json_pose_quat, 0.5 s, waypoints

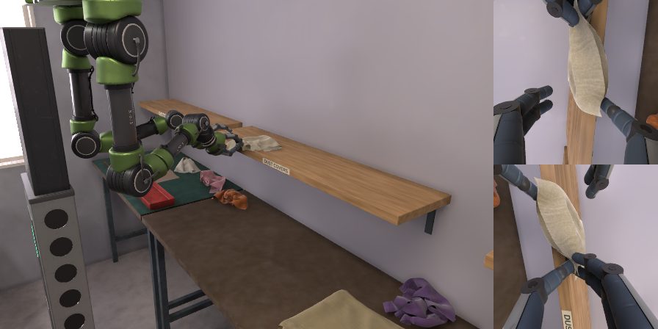R 571 -24 1179, 96 18 -21, 21 -2 98, 0, tips 0 -8 146, 12 3 147, -12 3 148. L 589 94 1166, 96 -26 -14, -14 0 -99, 68, tips 0 43 146, 12 -42 147, -12 -42 147. Base. Camera -216 -1269 1607, 52 79 -33, 83 -55 0
{"right": {"position": [0.571, -0.024, 1.179], "rotation": [0.389, 0.513, 0.584, 0.494], "gripper": 0.000, "thumb": [0.000, -0.008, 0.146], "index": [0.012, 0.003, 0.147], "middle": [-0.012, 0.003, 0.148]}, "left": {"position": [0.589, 0.094, 1.166], "rotation": [0.389, -0.469, 0.590, -0.530], "gripper": 0.068, "thumb": [0.000, 0.043, 0.146], "index": [0.012, -0.042, 0.147], "middle": [-0.012, -0.042, 0.147]}, "base": [0.000, 0.000, 0.000]}

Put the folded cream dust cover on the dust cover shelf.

{"right": {"thumb": [0.000, 0.011, 0.136], "index": [0.012, -0.012, 0.139], "middle": [-0.012, -0.013, 0.140]}, "left": {"position": [0.583, 0.094, 1.167], "gripper": 0.051, "thumb": [0.000, 0.034, 0.146], "index": [0.012, -0.033, 0.147], "middle": [-0.012, -0.033, 0.147]}, "base": [0.001, 0.000, 0.000]}
